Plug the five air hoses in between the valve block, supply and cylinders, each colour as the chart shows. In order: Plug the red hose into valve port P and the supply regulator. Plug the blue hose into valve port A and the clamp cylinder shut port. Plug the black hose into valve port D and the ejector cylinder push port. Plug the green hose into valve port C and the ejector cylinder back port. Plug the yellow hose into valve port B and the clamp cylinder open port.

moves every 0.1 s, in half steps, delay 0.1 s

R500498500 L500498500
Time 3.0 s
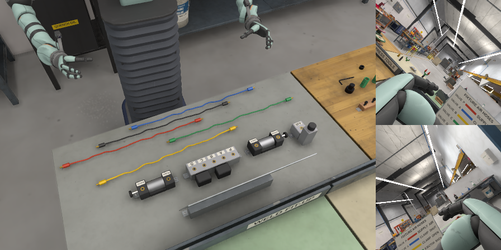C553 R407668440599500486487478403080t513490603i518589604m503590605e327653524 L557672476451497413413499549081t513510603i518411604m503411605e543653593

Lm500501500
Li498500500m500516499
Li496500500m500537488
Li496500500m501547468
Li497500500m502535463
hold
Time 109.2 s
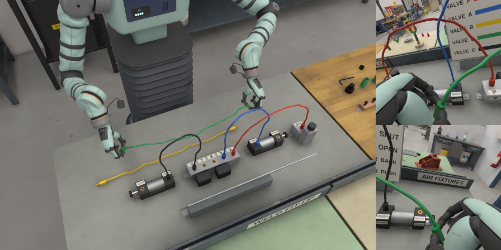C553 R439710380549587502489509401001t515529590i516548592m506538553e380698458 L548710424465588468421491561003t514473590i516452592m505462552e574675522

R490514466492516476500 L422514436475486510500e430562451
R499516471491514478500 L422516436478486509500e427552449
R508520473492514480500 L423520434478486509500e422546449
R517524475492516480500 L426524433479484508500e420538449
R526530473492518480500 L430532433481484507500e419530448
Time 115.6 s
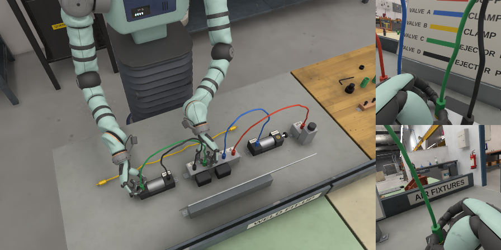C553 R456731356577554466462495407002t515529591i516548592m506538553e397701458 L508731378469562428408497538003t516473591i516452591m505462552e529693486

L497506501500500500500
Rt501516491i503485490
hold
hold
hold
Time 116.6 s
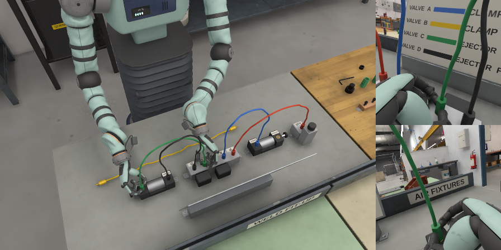C553 R456731356577554466462495407001t517529590i515549592m506538553e397701458 L508733378469563428407497538003t515473590i515452591m505462552e528693485

hold
R498502504
hold
hold
R499500502t500513492i503485490 L500500500t500486493i503514491
R499498502500500500500t500506497i502493496 L502498501500498500500t500494497i501507496
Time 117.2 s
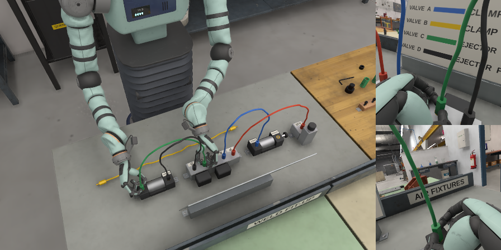C553 R456731357577554466462495407001t516529590i515549592m506538553e397701458 L508733378469563428407497538003t515473590i515452591m505462552e528693485

Rt500499500i499500500 Lt500501500i500500501
Ri499501500 L501498503t500501500i500499500
R496496505t500499500i499502500 L503496508t500502500i500498500
R488496507t500498500i500502500 L505496513t500502500i500497499
R476494513500498504500t500496500i500504499 L508492526503502499500t500504500i500496500
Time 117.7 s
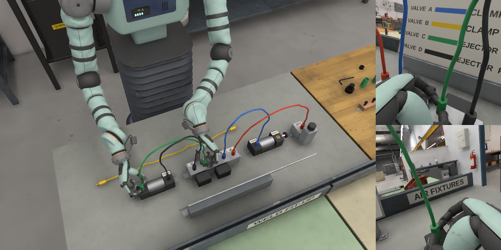C553 R455731357577554466462495407004t517527590i515551593m506538553e396701458 L508733379470563428407497537006t515475591i515451591m505462552e528694486

R468488520500496509500t498492501i499508499m500499504 L511490536505504494500e525506526
R464486525498492519500t498494501m500500505 L512488544513508486500t499501500i499496500m500501504e530504525
R464486525497490530500t498497500i499504500m500500505 L512486545520510481500i499497500m500500505e527502522
R466486524499488535500m500500505 L508486544522512477500m500499506
R467486522499486535500m500499504 L509486542524514478500t500499500m500500505
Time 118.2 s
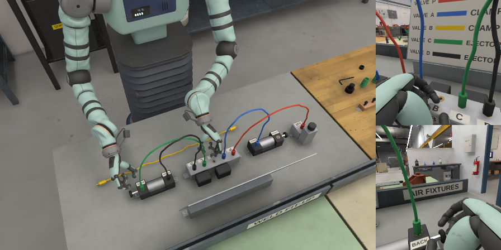C553 R446729362568567470470488405015t515520591i514559592m506537558e386700461 L512730390473574438410503543011t514478590i515445591m505463556e534695493

R471486524499486535500 L510486540524514478500m500500504
R474484523499488535500 L507486541523514475500m500501503
R474486523499488535500e463484489 L510486540523514475500m500500502
R474486521499488535500m499500501 L510486538524512478500
R476486517499488535500 L511486536524512478500m500500501e510496503
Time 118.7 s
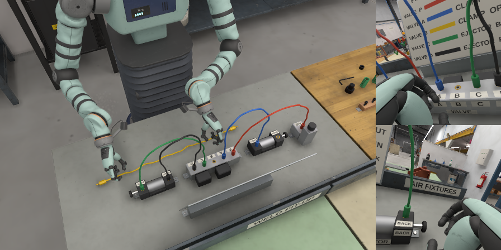C553 R437727369545586476487480403014t514521591i514559592m506536562e375697461 L514728401485590459418512556011t514477591i514444591m505463562e538696497

R478488514499488535500 L512488535525512476500e511496501
R479490512499486535500 L515488534525512476500
R481490513501486536500 L517490535522514477500
R480490510501488536500 L519492534522514477500
R480494508499488535500 L520492532525512476500
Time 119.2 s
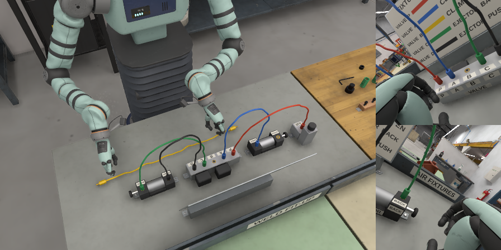C553 R430725372517596479506478403014t514521591i514559592m505536562e369693457 L519725411502598481429515569011t514477591i514444591m505463562e541695499

R482496505499488535500 L522494533525512476500
R481498502499488535500 L523498531524512478500e513494502
R483500503499488535500 L525500527524512478500
R484502501499488535500 L523502526522514477500
R486504498499488535500 L524504525522514477500
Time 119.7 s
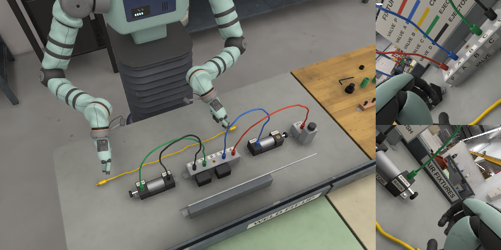C553 R424725373487597478524482405014t514521591i514559592m505536562e367690453 L526725420523597502441513580011t514477591i514444591m505463562e543694500

R487506498499488535500 L525506523525512476500
R488510497500488533500e502492477 L522510519525512476500
R491512496499488535500e505492476 L518512518522512477500
R493516497499488535500 L515514514522512477500
R495518497500488533500 L513518511522512477500
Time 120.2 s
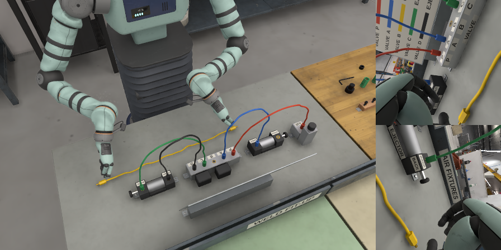C553 R419728371458587474540492409014t514521591i514559592m505536562e367688447 L533728426546587518454506589011t514477591i514444591m505463562e545694500

R498516499499490526500 L506516505518510482500e501492483
R501512498499494520500 L503512504512508488500
R500506500499496511500 L501506503507504495500
hold
hold
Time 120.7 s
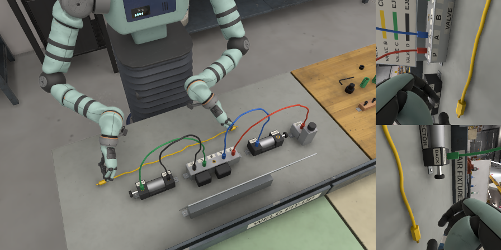C553 R418732370444577470547500412014t514521591i514559592m505536562e370688444 L534731427558578525461500592011t514477591i514444591m505463562e545692497

R501496503
hold
hold
R501496503
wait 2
R494502495500504500500 L512504503500496500500t500503500i500497500
R486512487500508500500 L521512503500494500500
R486530487500508500500 L521530501498494499500t500502500
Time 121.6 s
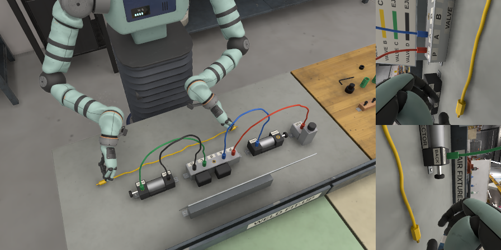C553 R418732370444578471546500411014t514521591i514559592m505536562e371688444 L535732427557578526460500592011t514478591i514444591m505463562e545692497

R490544493500506500500 L517546501498494499500
R496538498 L510540503500496500500
R499526502 L503526504
R499514502 L499516502e503496493
R499506502 L499508502
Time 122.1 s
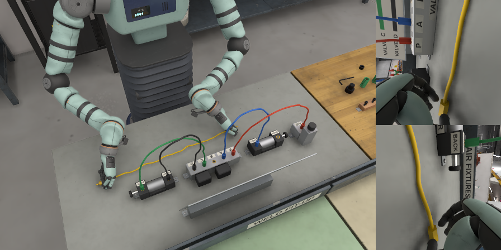C553 R416742368443578474542500409014t514521591i514559592m505536562e373689444 L539742427557578528456500590014t514479590i514442591m505463562e545692497

R501502503
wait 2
Ri500499500
Rt500503500i500497500 Lt500497500i500503500
Rt501505500i501495500 Lt500495500i500505500
Ri501495500 L502500501
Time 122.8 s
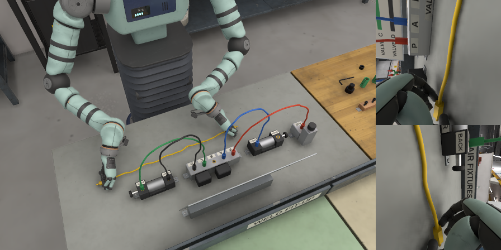C553 R416743368443578474542500409012t514522590i514557592m505536562e374689444 L539743427557578528456500590013t514478590i514443591m505463562e546692496

Ri501495500 Li501505500
Ri500495500 Li501505500
Rt500501500i500495500 Lt501499500
Rt500502500i500495500 Lt500498500i500505500
Rt500503500i501495500 Lt500497500
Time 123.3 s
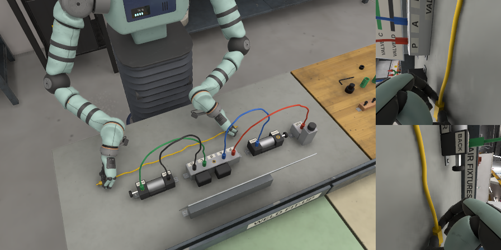C553 R416743368443578474542500409005t515526590i515551592m505536562e374689444 L539743427557578528456500590005t514474590i515449591m505463562e546692496

Rt500503500i501495500 Li500504500
R499500502t500501498i500497498 Lt501499499i501502499
Rt501507496i502492495m501500498 Lt502493496i502508496m500500498
Rt502513492i503487491m501500497 Lt502487493i503513492m500500497
Rt502514493i503486492 Lt502486493i502513492
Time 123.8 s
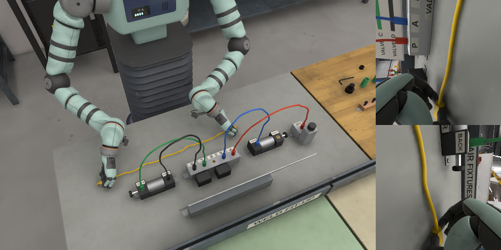C553 R416743368443578474542500409002t515527590i516549591m505536561e374689444 L539743427557578528456500590003t515472590i516451591m505463561e546692496

Rt502515492i503485491m500500497 Lt502485492i503515492m500500497
Rm500500497
Lm500500497
Rm500500497
hold
Lm500500498
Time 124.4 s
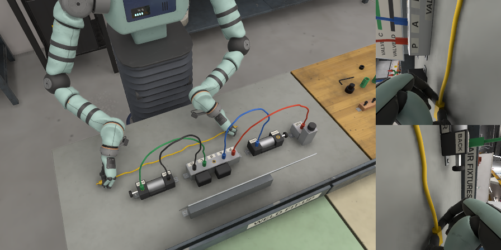C553 R416743368443578474542500409002t515527590i515549591m506536556e374689444 L539743427557578528456500590003t514472590i515451591m505463557e546692496

Rm500500498
hold
R499498502 L501498503i503515491m500500498
R499486502503504495500m500501499 L501488503497498505500
R500472500506510487500e495494496 L501474503496496513500
R500456500510516483500t501511494i502489493e498496495 L501458503493492519500t501488494i502511493m500499499
R499446502513522477500t500507497i501493496m500501499e503500499 L501448503491488524500t501491495i501509494
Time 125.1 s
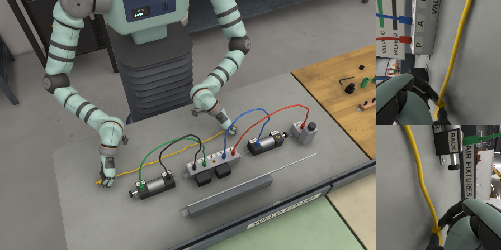C553 R416741368446581478539500408002t515527590i515548592m506537553e373689444 L539741427552581527455499589003t515472590i516452592m505463553e547692497

R501446503512524475500i500492496e506504501 L502446501490488526500t501489494i502510493
R502448501512524475500t502509496i499491494 L502446501490488526500t502487493i503512492
R502450501510524474500t502511495i502489494 L504450502492488527500t502486493i503513492
R504452502510524474500t502512494i502488493 L503454499490488526500t502485492i501514491e505500509
R505456503508524473500t502514493i502487492 L501458498489488528500
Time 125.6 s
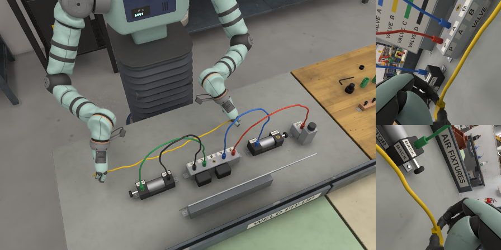C553 R417727368464593497518504402003t515527590i516548592m506538552e375690444 L538727427527593524446494584003t515473590i515452592m505462553e549693502

R505458503508526475500t502515492i502485490 L503458499487486527500
R506462505506526474500t502511495i501489493 L503462499486486524500
R509464504503524475500t501507497i500493496 L502466496486486524500
R510468503501524474500 L500468496486486524500
R510472503500526473500 L500472496484486524500
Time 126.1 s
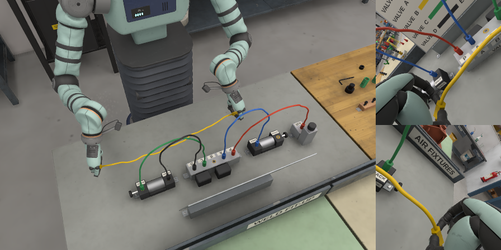C553 R419717369490599509497509400003t515527590i515548592m506538552e381693445 L538717425500599514438489577003t514472590i517452592m505462553e549693505

R511474505497526474500 L501476494482486523500e506500512
R511478505494526475500 L501478494482486520500
R512482503492528476500 L501482494481486517500
R512486503491526478500 L501486494481486517500
R512490503493522481500e509508513 L501490494484488515500
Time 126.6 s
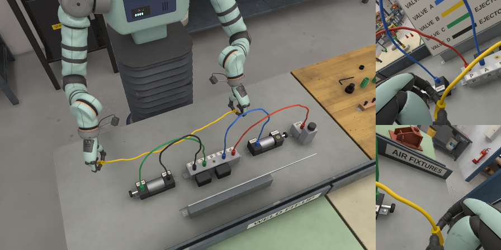C553 R423711370517598504474509404003t515527590i515548592m506538552e387696449 L537711423479598496430488570003t514472590i517452592m505462553e549694508

R508492502495516487500 L500492496489492508500
R504496502496508494500 L499494497494496504500
hold
hold
R499496502
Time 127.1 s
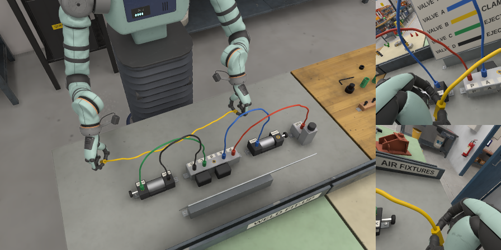C553 R426710370528596498463508407003t514527590i515548592m506538552e389698452 L537710421472595486426488567003t514472590i517452592m505462553e548695510

L501498503
B500507500
B500519500
B499531500
B499542501
B499552501
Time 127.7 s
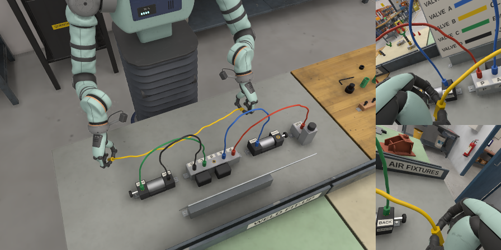C553 R434710373528596498463509407003t514527590i515548592m506538552e396698454 L546710424472595486426488567003t514472590i517452592m505462553e555695513

B499558501
B499561500
B499561500
B499558501
B499553501
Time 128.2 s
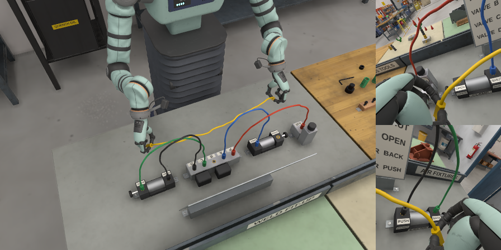C553 R465710386527596498463508407003t514527590i515548592m506538552e425698467 L577710438472595486426488567003t514472590i517452592m505462553e584695526

Lt503485492i502514490 B499545501
B500534501
B500522500
B500510500
hold
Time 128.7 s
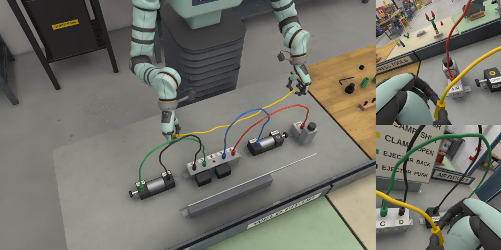C553 R484710394527596498463508407003t514527590i515548592m506538552e445698475 L596710446472595486426488566003t515473591i515452592m505462553e605695534

hold
hold
hold
hold
hold
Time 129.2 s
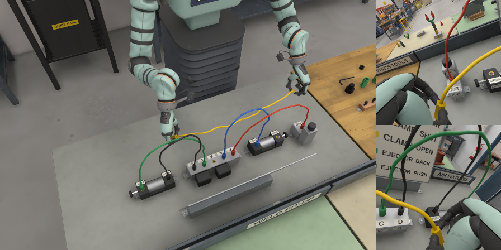C553 R483710393527596498464508407003t514527590i515548592m506538552e446698475 L595710445472595486426488566003t515473591i515452592m505462553e605695535

hold
hold
R504496500496506494500 L502496496494496504500
R512494499493514488500 L504496491488492507500
R513494500490520484500 L503496488484490510500
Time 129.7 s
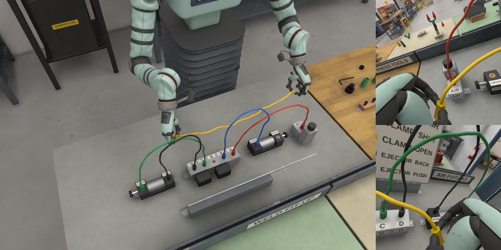C553 R484710393530595495461508408003t514527590i515548592m506538552e446698475 L595710444471594482425489565003t515473591i515452592m505462553e605695535

R515496501486524482500 L500496487481488513500
R519500502484526479500 L496500485478486514500
R524504505484526479500 L493504483477486511500
R531508504483524481500e507508523 L487506476475488510500
R538512505480526482500e497504516 L481510471477488511500
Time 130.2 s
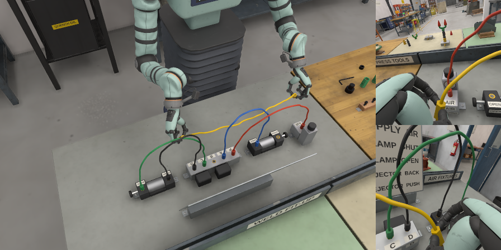C553 R490710392543586474442505419003t514527590i515548592m506538552e451701483 L594711439464585461419492558003t515473591i515452592m505462553e602697539

R541516506481526484500e505504513 L476514466478486509500
R548516505481526484500e514504507 L473518465478486509500
R551522504483528485500e521502499 L470522461479486508500
R552526503482528487500e525500490 L472524458480484506500
R551528500483530490500e536498489 L472528456481484507500e466506475
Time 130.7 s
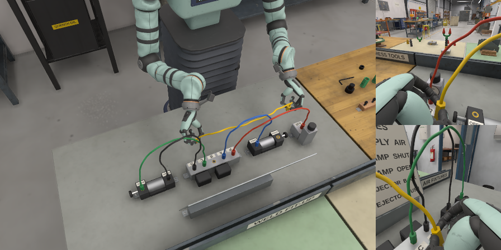C553 R503716392545573448423502436003t514527590i515548592m506538552e454702485 L587716427463572440412495548003t516473591i515452591m505462553e594700538

R547530498485530490500e554498493 L475532455484486506500e484498468
R537526498488524492500 L482528463488488503500e498494468
R526520497493518497500 L490520475492490503500e503494475
R512510499496510498500t502507497 L496508489e503496484
Le503498495
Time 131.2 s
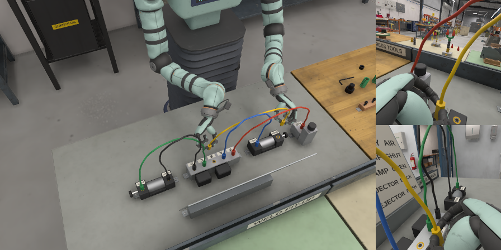C553 R514723391535564431411500454003t514527590i515548592m506538552e466702483 L583723417468563429408496538003t516473591i515452591m505462553e589700530

hold
hold
L499498502
hold
R498498499
hold
